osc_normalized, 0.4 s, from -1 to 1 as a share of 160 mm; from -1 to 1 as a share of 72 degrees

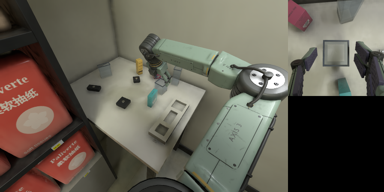R 815 114 91, 41 -18 -90, -39 -92 0, 75. Base. Head 18 45. Camera 234 25 531, 68 22 -70, 31 -95 0

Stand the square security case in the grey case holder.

[0.001, -0.005, -0.127, 0.000, 0.000, 0.000, -0.25, 0.000, 0.000, 0.000, 0.000, 0.000]
